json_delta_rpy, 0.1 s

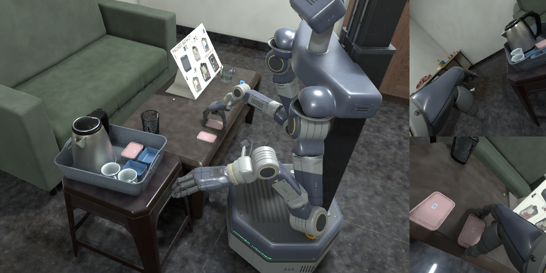R 315 -368 416, 1 0 -100, 91 -42 1, 89, tips 15 -5 124, 24 99 125, 7 99 125, -10 40 66, -22 39 60. L 420 349 700, 41 0 -91, -91 0 -41, 96, tips 15 12 123, 21 -106 124, 4 -106 125, -13 -107 122, -28 -104 102. Base. Camera 425 1017 1477, -3 -77 -64, -100 2 3

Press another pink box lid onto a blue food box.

{}
